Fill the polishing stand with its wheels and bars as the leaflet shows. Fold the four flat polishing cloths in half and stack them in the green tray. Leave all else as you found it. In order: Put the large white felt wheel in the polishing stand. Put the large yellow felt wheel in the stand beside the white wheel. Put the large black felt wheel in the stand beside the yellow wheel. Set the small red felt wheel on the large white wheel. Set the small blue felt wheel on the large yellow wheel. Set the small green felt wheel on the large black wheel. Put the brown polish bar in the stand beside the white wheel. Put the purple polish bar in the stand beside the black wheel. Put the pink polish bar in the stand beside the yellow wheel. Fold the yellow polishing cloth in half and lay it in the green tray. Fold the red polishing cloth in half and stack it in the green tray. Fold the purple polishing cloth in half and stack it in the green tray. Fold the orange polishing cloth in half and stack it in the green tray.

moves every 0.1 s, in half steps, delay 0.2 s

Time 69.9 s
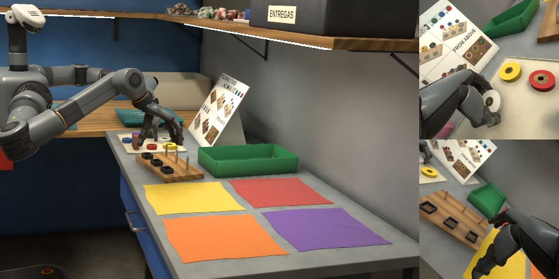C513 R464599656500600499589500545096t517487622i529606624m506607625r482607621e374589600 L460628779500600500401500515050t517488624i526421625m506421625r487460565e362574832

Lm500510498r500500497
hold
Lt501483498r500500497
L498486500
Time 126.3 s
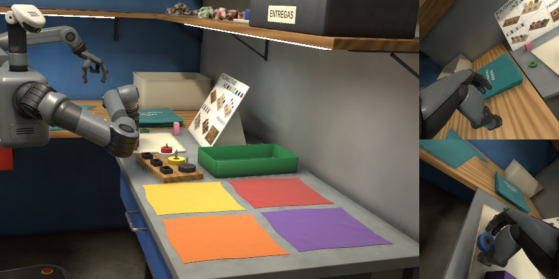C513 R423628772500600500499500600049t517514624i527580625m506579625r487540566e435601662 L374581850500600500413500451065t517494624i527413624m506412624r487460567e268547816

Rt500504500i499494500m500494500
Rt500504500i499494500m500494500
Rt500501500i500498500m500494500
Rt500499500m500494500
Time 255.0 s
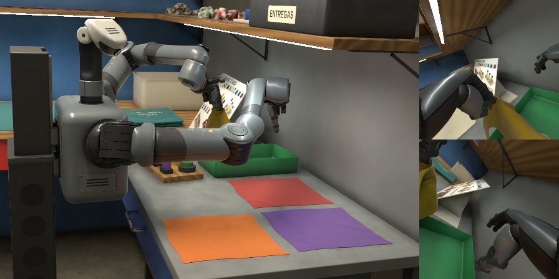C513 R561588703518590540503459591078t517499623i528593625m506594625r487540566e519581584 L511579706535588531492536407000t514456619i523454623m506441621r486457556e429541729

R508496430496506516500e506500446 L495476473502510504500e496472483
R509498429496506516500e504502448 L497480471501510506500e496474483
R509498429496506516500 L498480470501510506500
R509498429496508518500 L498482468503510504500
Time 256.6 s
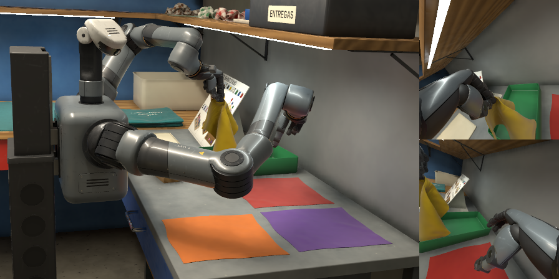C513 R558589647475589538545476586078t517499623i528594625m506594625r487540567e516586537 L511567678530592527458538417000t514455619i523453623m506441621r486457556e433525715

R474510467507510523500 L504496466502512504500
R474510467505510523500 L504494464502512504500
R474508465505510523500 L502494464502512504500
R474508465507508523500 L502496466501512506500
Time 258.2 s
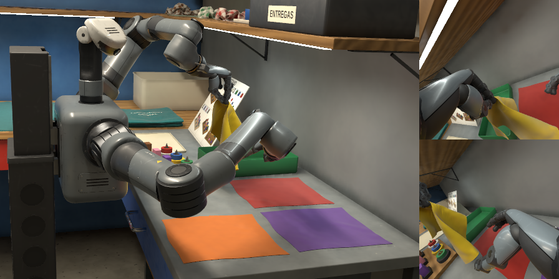C513 R536596620444553563574499567078t517499623i528594625m506594625r487540567e489585504 L514563651526594523430534437000t514455619i523453623m506441621r486457556e442519703

hold
R500498500
hold
hold
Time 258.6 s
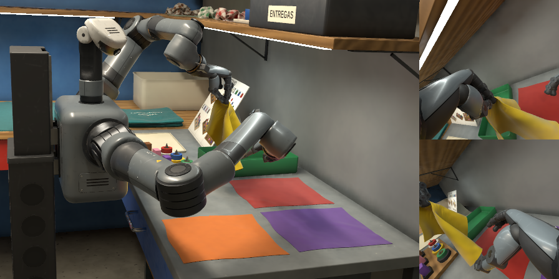C513 R536596620443553563574500567078t517499623i528594625m506594625r487540567e489585504 L514563651526594523430534437000t514455619i523453623m506441621r486457556e442519702

hold
hold
hold
hold
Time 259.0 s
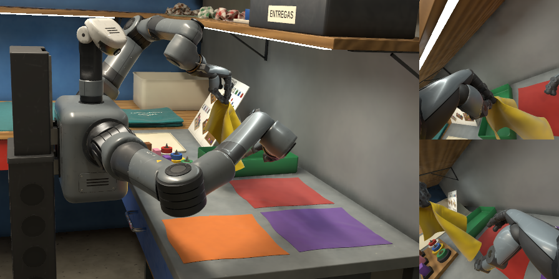C513 R536596620443553563574500567078t517499623i528594625m506594625r487540567e489585504 L514563651526594523430534437000t514455619i523453623m506441621r486457556e442519702

hold
hold
hold
hold
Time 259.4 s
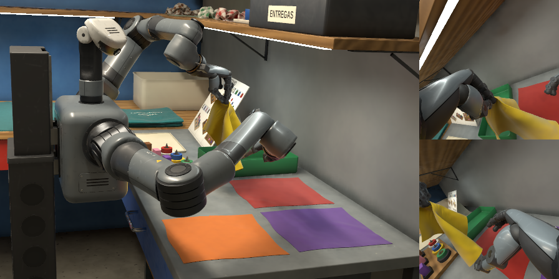C513 R536596620443553563574500567078t517499623i528594625m506594625r487540567e489585504 L514563651526594523430534437000t514455619i523453623m506441621r486457556e442519702

hold
hold
hold
hold
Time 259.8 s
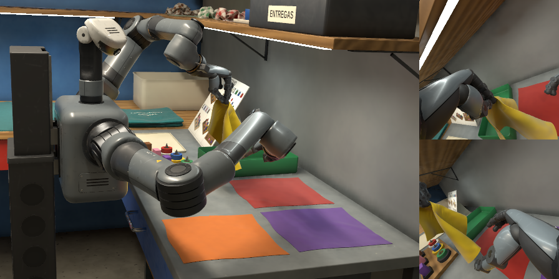C513 R536596620443553563574500567078t517499623i528594625m506594625r487540567e489585504 L514563651526594523430534437000t514455619i523453623m506441621r486457556e442519702

hold
hold
hold
hold
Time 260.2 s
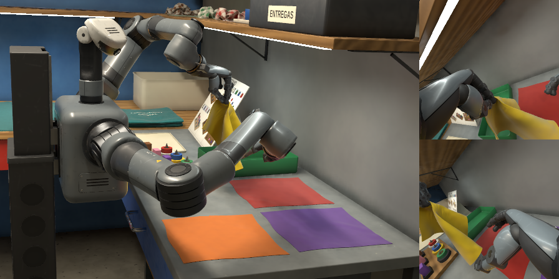C513 R536596620443553563574500567078t517499623i528594625m506594625r487540567e489585504 L514563651526594523430534437000t514455619i523453623m506441621r486457556e442519702

hold
hold
hold
hold
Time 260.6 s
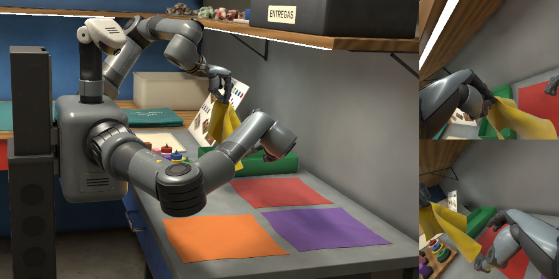C513 R536596620443553563574500567078t517499623i528594625m506594625r487540567e489585504 L514563651526594523430534437000t514455619i523453623m506441621r486457556e442519702

hold
hold
hold
hold
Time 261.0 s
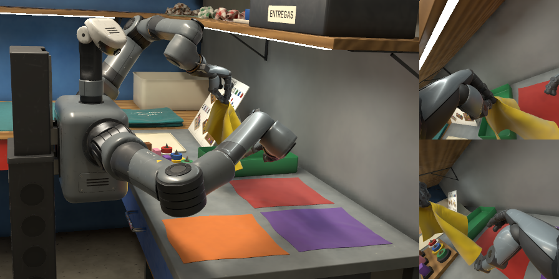C513 R536596620443553563574500567078t517499623i528594625m506594625r487540567e489585504 L514563651526594523430534437000t514455619i523453623m506441621r486457556e442519702

hold
hold
hold
hold
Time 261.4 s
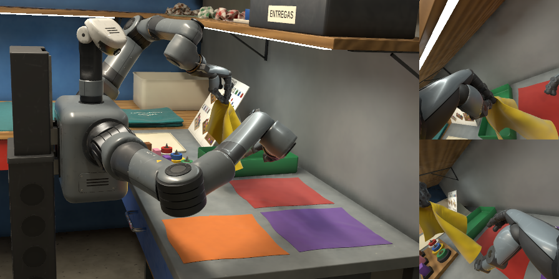C513 R536596620443553563574500567078t517499623i528594625m506594625r487540567e489585504 L514563651526594523430534437000t514455619i523453623m506441621r486457556e442519702

hold
hold
hold
hold
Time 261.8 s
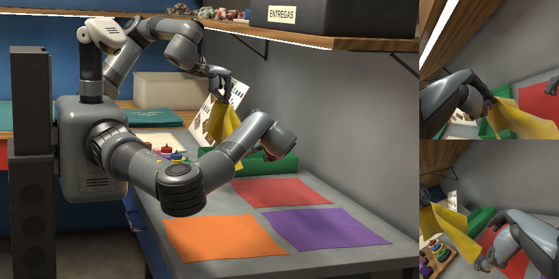C513 R536596620443553563574500567078t517499623i528594625m506594625r487540567e489585504 L514563651526594523430534437000t514455619i523453623m506441621r486457556e442519702

hold
hold
hold
hold
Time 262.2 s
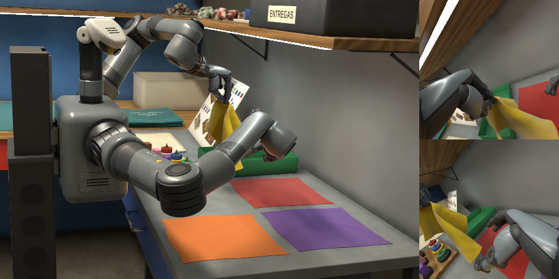C513 R536596620443553563574500567078t517499623i528594625m506594625r487540567e489585504 L514563651526594523430534437000t514455619i523453623m506441621r486457556e442519702

hold
hold
hold
hold
hold
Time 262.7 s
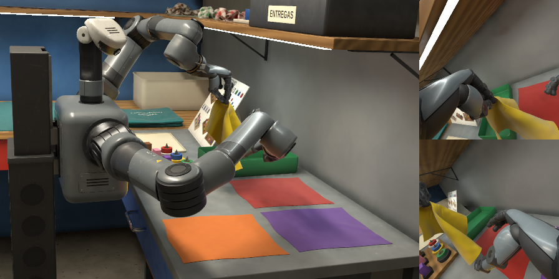C513 R536596620443553563574500567078t517499623i528594625m506594625r487540567e489585504 L514563651526594523430534437000t514455619i523453623m506441621r486457556e442519702

hold
hold
R500500504500496500500t500503501m500499500
R499500510498492498500t500504501i500497500m500496500
R500498516497486496500t500504500
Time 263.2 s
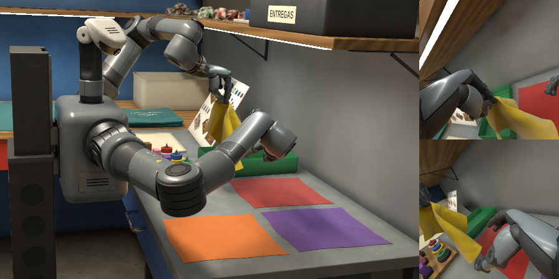C513 R536596620443553563574500567078t517499623i528594625m506594625r487540567e489585504 L514563651526594523430534437000t514455619i523453623m506441621r486457556e442519702

R499498522497482494500i500497500
R499498524497482494500t500506500i500498500m500497500
R497498524495482493500t499500500i500499500m500499500
R497498522495480493500
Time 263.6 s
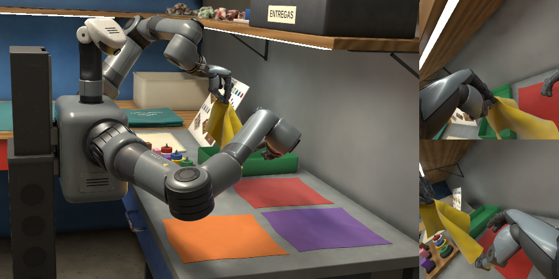C513 R536596623439556556567499574071t517503624i528591625m506591625r487540567e494588508 L514563651526594523430534437000t514455619i523453623m506441621r486457556e442519702

R497498524497480494500
R497498524497482494500t500499500
R495500524495482493500
R491504525495482493500
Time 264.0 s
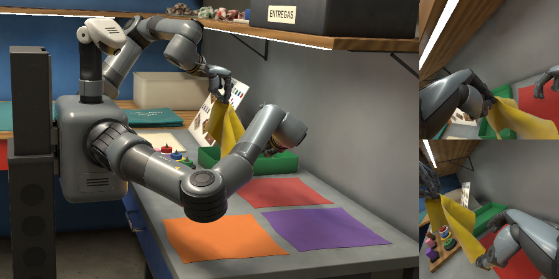C513 R535596628435561545556499583069t517504624i528590625m506589625r487540567e502592516 L514563651526594523430534437000t514455619i523453623m506441621r486457556e442519702

R487508529497482494500
R481516526497486496500
R475522521496490498500
R472524517
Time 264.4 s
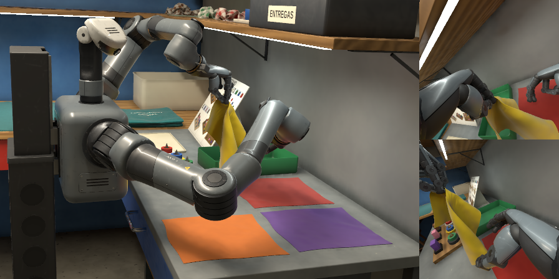C513 R533596632432565535545499589069t517504624i528590625m506589625r487540567e507593524 L514563651526594523430534437000t514455619i523453623m506441621r486457556e442519702

R474522513
R481518508
R489512505
R494508503
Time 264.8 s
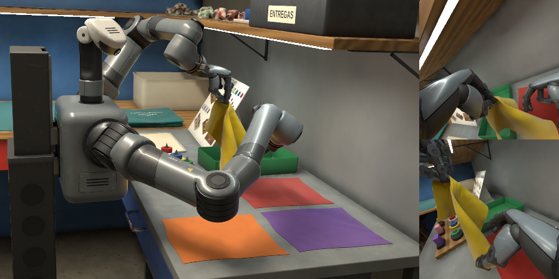C513 R527602636431567529539500592069t517504624i528590625m506589625r487540567e508595525 L514563651526594523430534437000t514455619i523453623m506441621r486457556e442519702

hold
hold
hold
hold
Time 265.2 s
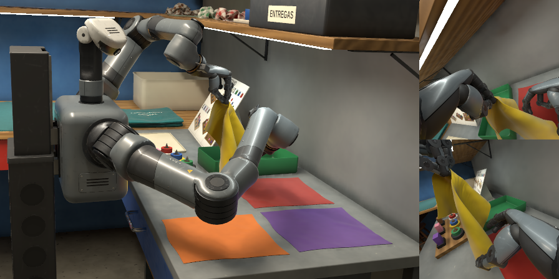C513 R526604637431566530539500592069t517504624i528590625m506589625r487540567e507596525 L514563651526594523430534437000t514455619i523453623m506441621r486457556e442519702

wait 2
R498500500t500503500i500497500m500496500
R498502502t500504500m500495500
R498502502i500497500m500495500
R496502502t500504500i500497500m500495500
R496504502t500504500i500496500m500495500
Rm500495500
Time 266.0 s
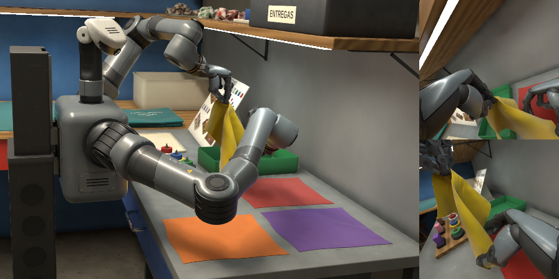C513 R525604637431566530539500592062t517507624i527587625m506585625r487540567e507596525 L514563651526594523430534437000t514455619i523453623m506441621r486457556e442519702

R498502500t500504500i500496500m500495500
R498500500t500504500i500496500m500495500
Rt500504500i500496500m500495500
Rt500504500i500495500m500495500
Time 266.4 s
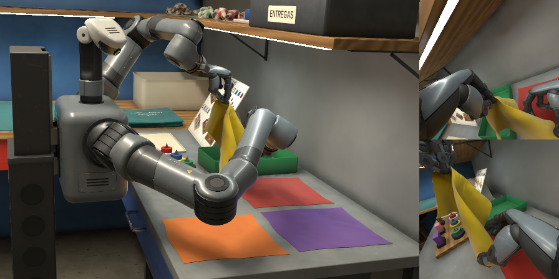C513 R525604638431566530539500592053t517511624i527583625m506579625r487540567e507596525 L514563651526594523430534437000t514455619i523453623m506441621r486457556e442519702

Rt500504500i500495500m500495500
Rt500504500i500495500m500495500
Rt500504500i499494500m500495500
Rt500504500i499494500m500495500
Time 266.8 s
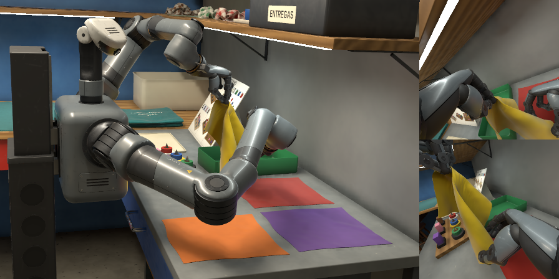C513 R525604638431566530539500592042t517516624i526577625m506572625r487540567e507596525 L514563651526594523430534437000t514455619i523453623m506441621r486457556e442519702

Rt500505500i499494500m500495500
Rt500505500i499493500m500494500
Rt500505500i499494500m500494500
Rt500505500i499493500m500494500
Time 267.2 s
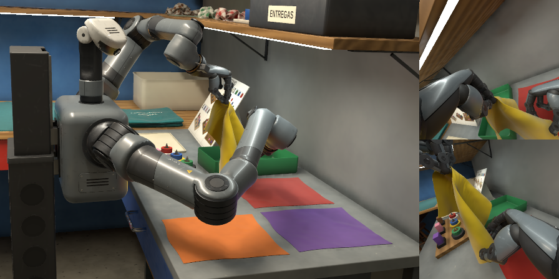C513 R525604638431566530539500592032t517520624i526571625m506567625r487540567e507596525 L514563651526594523430534437000t514455619i523453623m506441621r486457556e442519702

Rt500505500i499493500m500494500
Rt500505500i499493500m500494500
Rt500505500i499493500m500494500
Rt500506500i499493500m500494500
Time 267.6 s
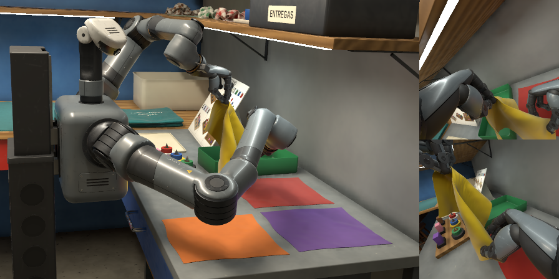C513 R525604638431566530539500592017t517526624i525562625m506559625r487540567e507596525 L514563651526594523430534437000t514455619i523453623m506441621r486457556e442519702

Rt500506499i499493499m500494499
Rt500506500i499492499m500494500
Rt500506500i499493499m500494500
hold
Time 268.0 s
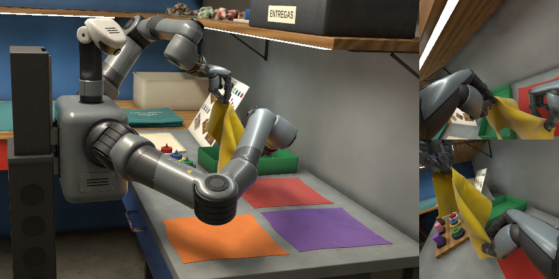C513 R525604638431566530539500592003t517533624i524553625m506552625r487540567e507596525 L514563651526594523430534437000t514455619i523453623m506441621r486457556e442519702

Rt500507500
Rt501513496i499494498m500493496r500500499
Rt503525490i499487494m500487492r500500497
Rt504535483i498480491m500482488
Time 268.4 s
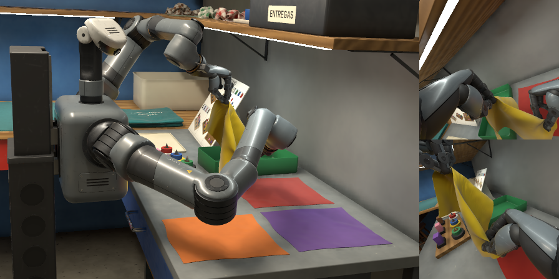C513 R525604638431566530539500592000t517534625i524551625m506550626r487540566e507596525 L514563651526594523430534437000t514455619i523453623m506441621r486457556e442519702

Rt505536483r500500497
Rr500500497
hold
Rr500500497
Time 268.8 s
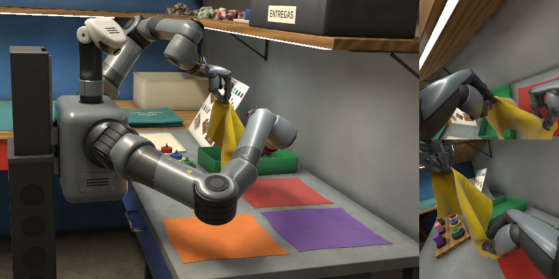C513 R525604638431566530539500592000t517535624i524550625m506549626r487540563e507596525 L514563651526594523430534437000t514455619i523453623m506441621r486457556e442519702

Rr500500497
hold
Rr500501497
hold
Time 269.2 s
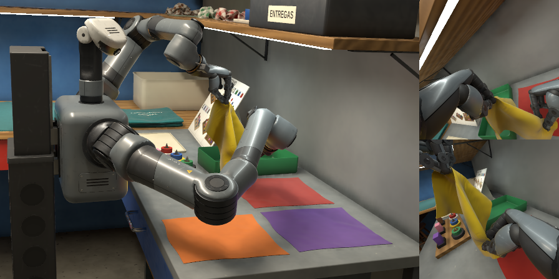C513 R525604638431566530539500592000t517535624i524550625m506549626r487540559e507596525 L514563651526594523430534437000t514455619i523453623m506441621r486457556e442519702

hold
Rr500501499
hold
Rr500501499
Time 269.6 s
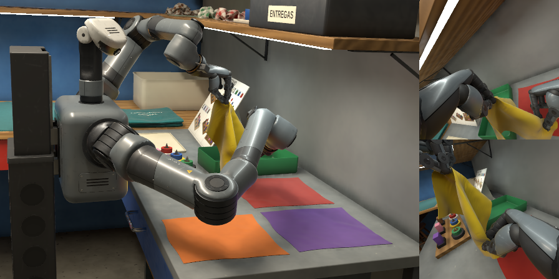C513 R525604638431566530539500592000t517535624i524550625m506549626r487541557e507596525 L514563651526594523430534437000t514455619i523453623m506441621r486457556e442519702

hold
Rr500501500
hold
hold
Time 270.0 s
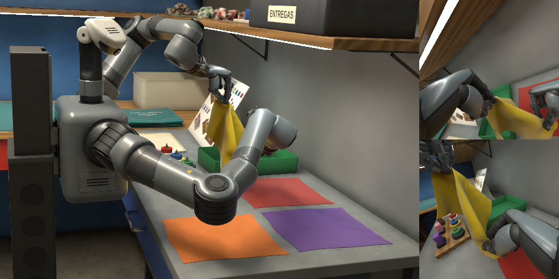C513 R525604638431566530539500592000t517535624i524550625m506549626r486542556e507596525 L514563651526594523430534437000t514455619i523453623m506441621r486457556e442519702

hold
hold
hold
hold
hold
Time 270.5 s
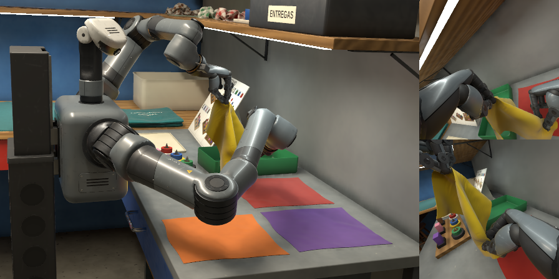C513 R525604638431566530539500592000t517535624i524550625m506549626r486543557e507596525 L514563651526594523430534437000t514455619i523453623m506441621r486457556e442519702

R504496498500500496500 L500500504502500502500
R508490497499502492500 L499498508502498504500
R511486495497504490500 L499498510
R513484495497504490500e501478492 L499500512502498504500
R517482496497506488500 L498502514502496504500
